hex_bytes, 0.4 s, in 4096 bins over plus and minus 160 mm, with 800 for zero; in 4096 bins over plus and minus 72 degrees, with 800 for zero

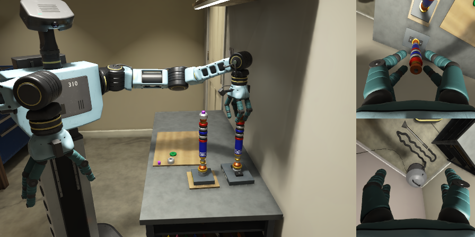R -275 346 494, 0 100 0, 74 0 67, 112, tips 19 -66 131, 19 66 131, -19 66 131, -19 -66 131. L 228 374 971, 0 100 0, -42 0 91, 34, tips 19 25 131, 19 -25 131, -19 -26 131, -19 25 131. Base. Camera 658, -1 36 93, 100 2 0

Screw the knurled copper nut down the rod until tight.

8008008008008008000008008008008008008008008008008008008008027F68008077F77AFB26800800800800800800800800800800800800800800800
